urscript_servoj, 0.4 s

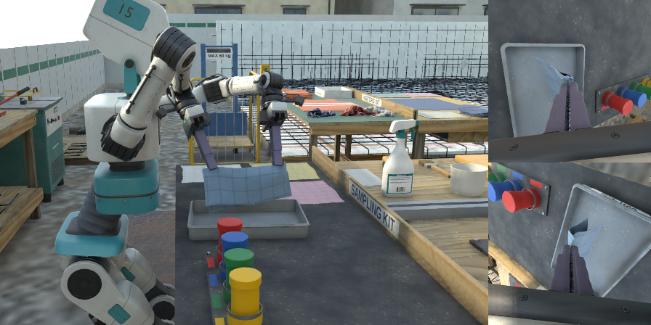R joints 150 26 -109 138 -60 93 85, 294 -208 185, 32 -48 -82, -7 85 -52, 2. L joints 106 -4 -89 58 -61 71 -113, 486 -194 185, -2 -51 -86, 8 -86 51, 3. Torso joints 267. Base. Camera 180 -1650 558, 14 96 -24, 99 -14 0
servoj([2.6260, 0.4527, -1.9100, 2.4047, -1.0519, 1.6298, 1.4764]) # right
rq_move(251) # right
servoj([1.8567, -0.0783, -1.5490, 1.0194, -1.0667, 1.2413, -1.9757]) # left
rq_move(248) # left
set_torso([0.267])
set_base([0.000, 0.000, 0.0000])

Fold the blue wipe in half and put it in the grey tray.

servoj([2.6082, 0.3671, -1.9886, 2.3784, -1.0469, 1.6742, 1.5758]) # right
rq_move(255) # right
servoj([1.7767, -0.1873, -1.4870, 0.8519, -1.0532, 1.2170, -2.1960]) # left
rq_move(243) # left
set_base([0.000, 0.000, 0.0002])
